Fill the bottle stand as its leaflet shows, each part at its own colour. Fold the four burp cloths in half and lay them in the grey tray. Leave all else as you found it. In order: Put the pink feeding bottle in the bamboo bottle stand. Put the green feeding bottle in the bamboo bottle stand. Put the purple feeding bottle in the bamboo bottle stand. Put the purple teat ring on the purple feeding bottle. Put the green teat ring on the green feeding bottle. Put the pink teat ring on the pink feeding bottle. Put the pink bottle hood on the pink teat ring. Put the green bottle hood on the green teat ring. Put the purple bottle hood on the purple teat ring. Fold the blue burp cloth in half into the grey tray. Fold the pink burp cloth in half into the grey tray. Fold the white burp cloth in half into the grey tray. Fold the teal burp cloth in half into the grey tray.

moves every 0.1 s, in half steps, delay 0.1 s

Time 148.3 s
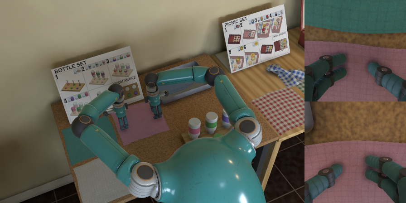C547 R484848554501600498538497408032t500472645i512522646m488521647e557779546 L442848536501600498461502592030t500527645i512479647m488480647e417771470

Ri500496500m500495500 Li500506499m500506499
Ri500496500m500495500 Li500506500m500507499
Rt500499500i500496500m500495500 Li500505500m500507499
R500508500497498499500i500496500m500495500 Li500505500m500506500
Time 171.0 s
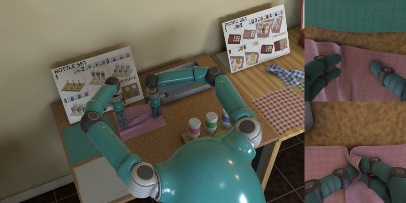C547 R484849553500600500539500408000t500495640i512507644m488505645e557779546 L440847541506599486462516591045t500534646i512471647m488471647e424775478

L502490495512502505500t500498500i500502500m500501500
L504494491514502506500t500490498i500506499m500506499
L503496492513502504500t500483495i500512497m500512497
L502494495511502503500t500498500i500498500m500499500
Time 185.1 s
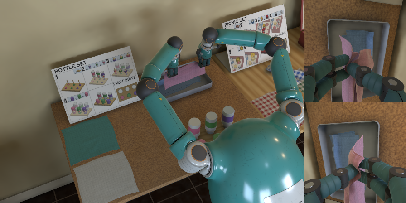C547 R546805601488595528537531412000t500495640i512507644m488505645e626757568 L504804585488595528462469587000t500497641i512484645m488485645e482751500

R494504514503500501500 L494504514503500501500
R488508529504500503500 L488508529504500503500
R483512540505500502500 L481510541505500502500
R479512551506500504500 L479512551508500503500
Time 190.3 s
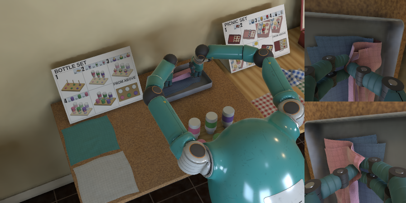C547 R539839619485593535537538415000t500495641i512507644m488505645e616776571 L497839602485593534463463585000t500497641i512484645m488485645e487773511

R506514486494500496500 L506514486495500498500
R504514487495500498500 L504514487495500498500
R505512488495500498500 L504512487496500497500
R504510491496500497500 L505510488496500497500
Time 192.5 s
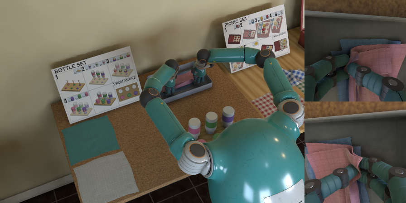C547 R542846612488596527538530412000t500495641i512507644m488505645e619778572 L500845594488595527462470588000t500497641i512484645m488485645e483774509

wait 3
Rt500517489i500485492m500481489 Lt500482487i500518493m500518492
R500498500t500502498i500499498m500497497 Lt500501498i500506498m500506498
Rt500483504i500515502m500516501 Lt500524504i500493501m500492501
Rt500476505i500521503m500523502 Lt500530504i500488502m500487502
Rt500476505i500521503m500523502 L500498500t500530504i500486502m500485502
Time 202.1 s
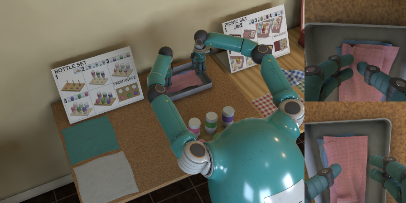C547 R543823610495599513539514409040t500471645i512528647m488528647e612769569 L497834594494599512461486591003t500511646i512490647m488490647e491772513

L502492499
L502494499
hold
hold
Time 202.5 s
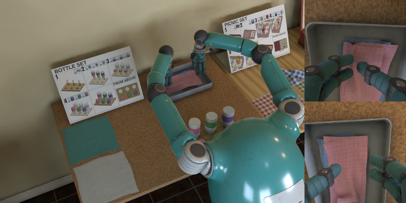C547 R543823610495599513539514409040t500471645i512528647m488528647e612769569 L498832593494599512461486591003t500511646i512490647m488490647e491771512

hold
R492496488497500499500t500493500i500507500m500507500 L495486491t500508500i500492500m500492500
R484490474495500498500 L490472480497500499500t500517500i500484500m500484500
R475488461495500498500 L484458470495500498500t500523500i500477500m500477500
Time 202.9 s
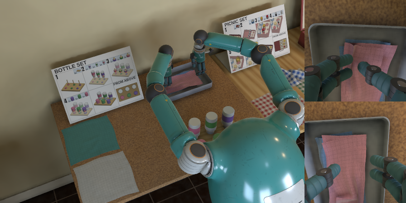C547 R542823609495599511539512409046t500468645i512531647m488531647e612768569 L497830592495599512461487591011t500515646i512486647m488487647e490771512

R471490452494502496500 L480456461494500496500t500518499m500481500
R470496446494502496500 L475464452494500496500
R471502443494500496500 L473480444494502496500i500495500
R470504441495500498500 L472492438494502496500
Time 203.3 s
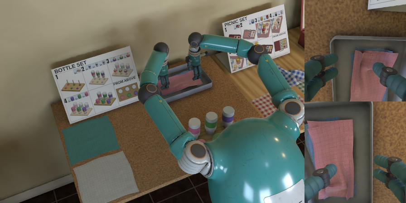C547 R535821598497600507539507408053t500464645i512535647m488535647e607767567 L492822583497600508461491592052t500535645i512467647m488466647e482765506

R470504441495502498500 L471502434492502497500e450482451
R471506443495502498500 L471506434
R474506446495500498500 L472506438495500498500
R475504452 L474504446495500498500
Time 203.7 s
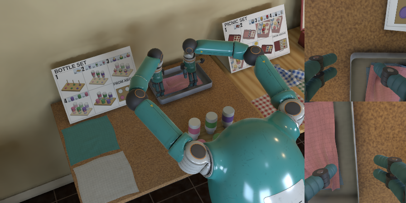C547 R529823585499600503538503408053t500464645i512535647m488535647e603767566 L486822568498600504462496592053t500536645i512465647m488465647e471761495

R480504461497500499500 L478504453495502498500
R483502466496502497500 L482504460495502498500
R486502473 L486504469496500497500
R493502486 L492502484
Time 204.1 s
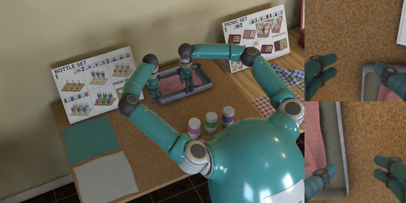C547 R524823576500600501538501407053t500464645i512535647m488535647e598767564 L482823559499600501462499593053t500536645i512465647m488465647e464760487

L497500495
R501500502498500501500
hold
hold
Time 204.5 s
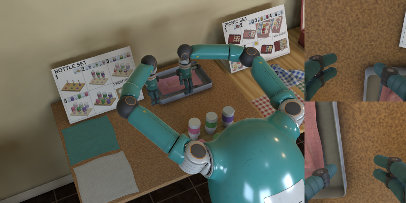C547 R524823575500600500537500407053t500464645i512535647m488535647e598767564 L481823557500600500462500593053t500536645i512465647m488465647e462760485

B500502500
B500505500
B500507500
R499500498 B500510500
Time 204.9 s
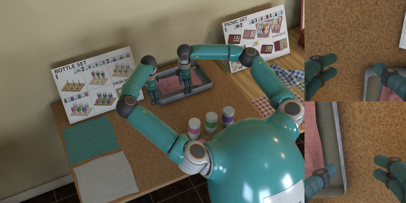C547 R523823575500600500537500407053t500464645i512535647m488535647e597768564 L480823557500600500462500593053t500536645i512465647m488465647e461760485

B500513500
B500516500
B500519500
B500522500
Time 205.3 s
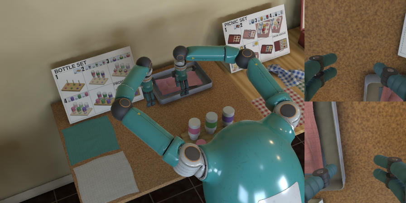C547 R518823572500600500538500407053t500464645i512535647m488535647e592767561 L475823554500600500462500593053t500536645i512465647m488465647e457760482

B501524500
B501526500
B500528500
B500530500
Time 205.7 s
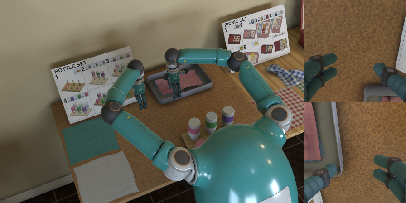C547 R508823567500600500538500407053t500464645i512535647m488535647e583767557 L465823549500600500462500593053t500536645i512465647m488465647e447760478

B500532500
B500534500
B500535500
B501537500
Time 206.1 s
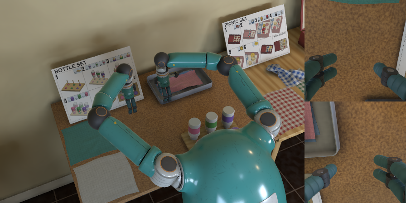C547 R495823561500600500538500407053t500464645i512535647m488535647e570767551 L452823543500600500462500593053t500536645i512465647m488465647e435760472

B501538500
B500538500
B500538500
B500539500
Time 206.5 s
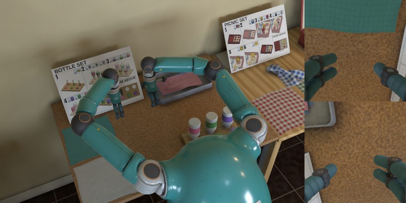C547 R480823554500600500538500407053t500464645i512535647m488535647e555767544 L437823536500600500462500593053t500536645i512465647m488465647e420760465

B500539500
B500539500
B501539500
B501538500
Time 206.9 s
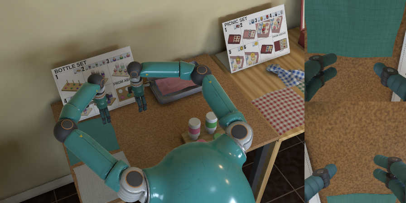C547 R464823546500600500538500407053t500464645i512535647m488535647e540767536 L421823528500600500462500593053t500536645i512465647m488465647e404760457

B500537501
B500536501
B500535500
B500533500
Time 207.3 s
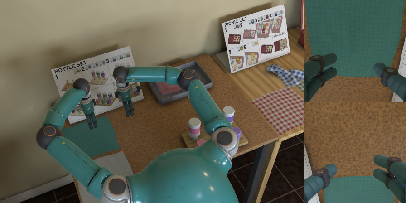C547 R449823539500600500538500407053t500464645i512535647m488535647e525767529 L406823521500600500462500592053t500536645i512465647m488465647e389760450

B501532500
B501530500
B500528500
B500525500
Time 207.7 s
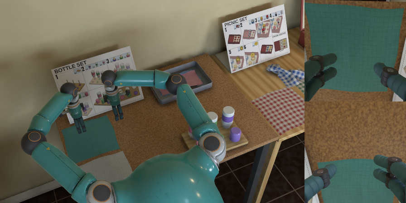C547 R437823533500600500538500407053t500464645i512535647m488535647e512767523 L394823515500600500462500592053t500536645i512465647m488465647e377760444

B500523500
B500521500
B500518500
B500515500
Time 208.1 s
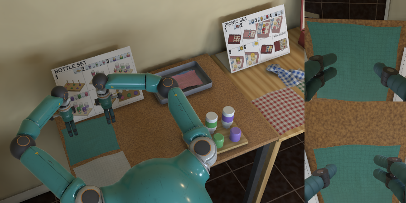C547 R428823529500600500538500407053t500464645i512535647m488535647e503767518 L385823511500600500462500592053t500536645i512465647m488465647e367760439

B500513500
B500510500
B500506500
B500503500
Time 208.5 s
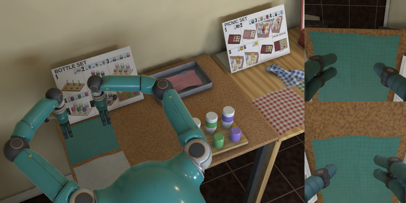C547 R423823527500600500538500407053t500464645i512535647m488535647e497767516 L380823508500600500462500592053t500536645i512465647m488465647e362760437

hold
hold
hold
R500512500 L500512500
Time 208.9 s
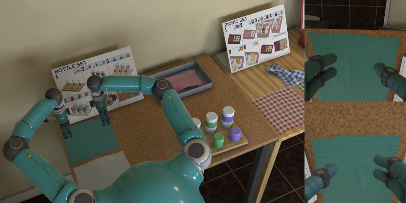C547 R423823527500600500538500407053t500464645i512535647m488535647e497767515 L380823508500600500462500592053t500536645i512465647m488465647e361760436

R501524502 L501524502
R501536502 L499536503
R501542502 L500542504
R502546504 L500546504
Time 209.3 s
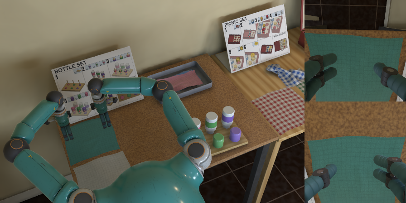C547 R423829527500600500538500407053t500464645i512535647m488535647e497770516 L380829509500600500462500592053t500536645i512465647m488465647e361762437

R502546504 L500546504
R501544502 L499544503
R501540502 L499540503
R501536502 L499536503
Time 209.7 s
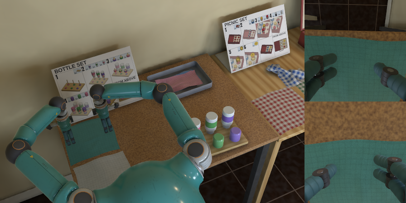C547 R423839527500600500538500407053t500464645i512535647m488535647e497775517 L380839510500600500462500592053t500536645i512465647m488465647e361767439

R501532502 L499532503
R500528500 L500528500
R502526499 L499524498
R500520500 L500520500
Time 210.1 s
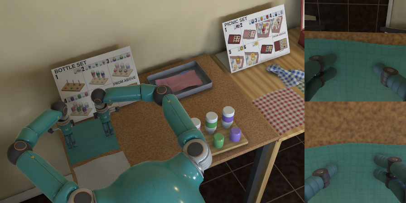C547 R424846528500600500538500407053t500464645i512535647m488535647e497779518 L380846510500600500462500592053t500536645i512465647m488465647e361771440

R500516500 L500518500
R500512500 L500514500
R500510500 L500508500
L500508500
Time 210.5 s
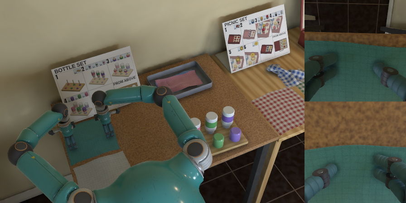C547 R424848528500600500538500407053t500464645i512535646m488534647e497781518 L380848510500600500462500592053t500536645i512465646m488465646e361772440

hold
Rm500501500
hold
Rt500504500i500496500m500496500 Lt500496500i500504500m500504500
Rt500505500i500495500m500495500 Lm500505500
R500508500 Lt500495500i500505500
Rt500505500i500495500m500495500 Lt500495500
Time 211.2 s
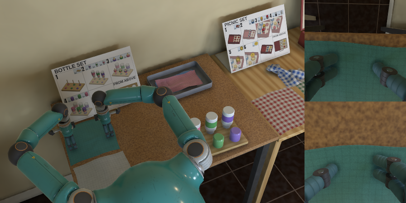C547 R424849527500600500538500407051t500465646i512533646m488534646e497781518 L380848510500600500462500592051t500534645i512466646m488466646e361772440

Rt500505500i500495500 L499508503m500505500
Rt500505500m500495500 Lt500495500
Rt500506500i500495500m500499500 Li500500501m500500501
Rt500501500i500495500 Lt500495500
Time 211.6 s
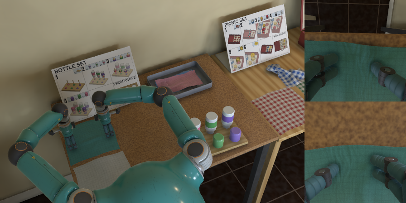C547 R424848527500600500538500407047t500467646i512529646m488533647e497781518 L380848510500600500462500592048t500532645i512467646m488466647e361772440

Ri500495500m500499500 Lt500495500
R500510500i500495500m500499500 Lt500495500m500501500
Ri500495500 Lt500495500i500501500
Ri500495500 Lt500495500
Ri500499500 Lt500494500m500501500
Rt500515496i500490497m500490498 L500510500t500494498i500505499m500505499
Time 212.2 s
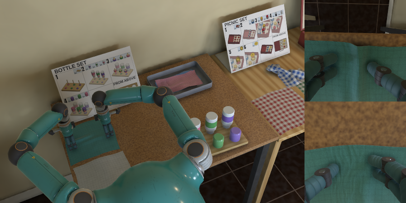C547 R424848527500600500538500407046t500466646i512526647m488533647e497781518 L380848510500600500462500593044t500526646i512465647m488465647e361772440

Rt500527491i500480494m500480495 Lt500481493i500516497m500516497
Rt500535485i500473490m500473492 Lt500470486i500525493m500525493
Rt500526488i500477491m500474492 Lt500471485i500528492m500528492
Rt500516494i500484495m500482495 Lt500480490i500523493m500521493
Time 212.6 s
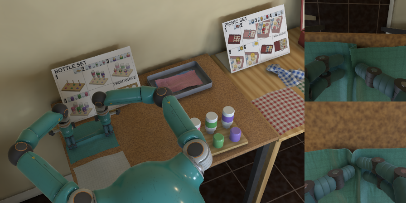C547 R424850527500600500538500407000t500496635i512506640m488513641e497781518 L380849510500600500462500592005t500503637i512481643m488482643e361773440

Rt500508499i500488497m500488497 Lt500489496i500515496m500514496
Rt500508498i500489497m500489497 Lt500490497i500514496m500513496
Rt500511496i500488496m500487496 Lt500488495i500515495m500514495
R501504502t500513494i500487494m500486494 Lt500487494i500517494m500515494
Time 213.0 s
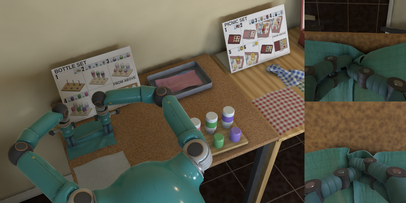C547 R424849527500600500538500407000t500500637i512500641m488507642e497781518 L380849510500600500462500592000t500497636i512487643m488488643e361773440

Rt500514492i500485493m500484493 Lt500486492m500516493
Rt500515491i500484492m500483492 Li500519493m500517493
Rt500515491 Lt500485491i500519492m500518493
Rm500483492 Lm500518492
